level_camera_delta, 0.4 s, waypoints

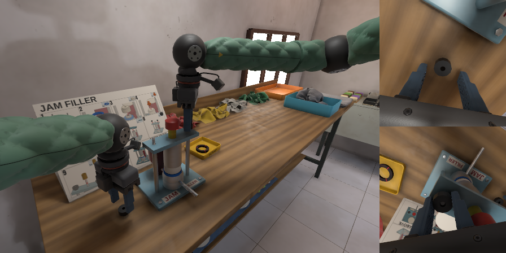R -1 238 530, 0 100 0, -12 0 -99, 28. L -174 399 375, 0 100 0, 83 0 -55, 50. Base. Camera 443, 1 42 91, 100 -2 0

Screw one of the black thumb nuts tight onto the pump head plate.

R499502500500609500472 L500500500500500500500 B500500500
